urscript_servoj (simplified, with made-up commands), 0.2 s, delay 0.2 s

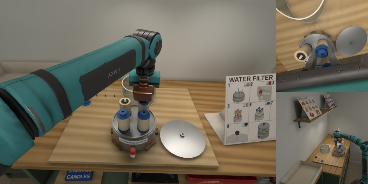R joints 46 4 87 0 89 152, 504 -457 189, 0 0 -100, -31 -95 0, 36. Camera 65 -326 573, 77 -19 -61, -23 -97 1
servoj([0.8018, 0.0664, 1.5221, 0.0050, 1.5499, 2.6520])
rq_move(172)

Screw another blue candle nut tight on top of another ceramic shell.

servoj([0.8000, 0.0661, 1.5222, -0.0001, 1.5490, 1.5836])
